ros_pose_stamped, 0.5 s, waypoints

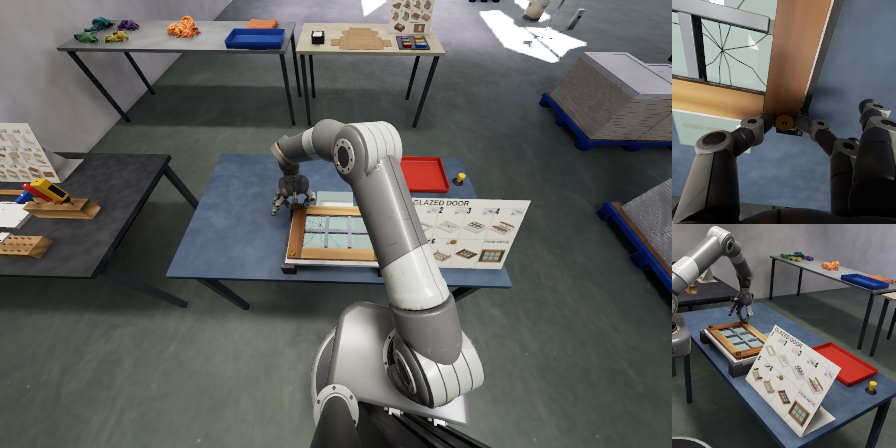R 555 440 921, 0 0 -100, -30 95 0, 29, tips 0 -27 175, 30 104 172, 0 26 178, -30 104 172. Base. Head 11 57. Camera 9 170 1680, 53 10 -84, 19 -98 0
pose: {position: {x: 0.5549, y: 0.4403, z: 0.9210}, orientation: {x: 0.153, y: -0.988, z: -0.002, w: 0.000}}
gripper: {position: 0.0288}
thumb: {thumb_x: 0.0000, thumb_y: -0.0265, thumb_z: 0.1753}
index: {index_x: 0.0303, index_y: 0.1044, index_z: 0.1720}
middle: {middle_x: 0.0000, middle_y: 0.0255, middle_z: 0.1782}
ring: {ring_x: -0.0303, ring_y: 0.1044, ring_z: 0.1725}
base: {forward: 0.0000, left: 0.0000, turn_left: 0.000}
head: {pan: 0.194, tilt: 0.996}

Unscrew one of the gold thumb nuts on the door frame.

pose: {position: {x: 0.5556, y: 0.4410, z: 0.9208}, orientation: {x: -0.379, y: -0.926, z: -0.002, w: 0.003}}
gripper: {position: 0.0299}
thumb: {thumb_x: 0.0000, thumb_y: -0.0275, thumb_z: 0.1753}
index: {index_x: 0.0303, index_y: 0.1235, index_z: 0.1579}
middle: {middle_x: 0.0000, middle_y: 0.0251, middle_z: 0.1781}
ring: {ring_x: -0.0303, ring_y: 0.1236, ring_z: 0.1579}
head: {pan: 0.193, tilt: 0.996}
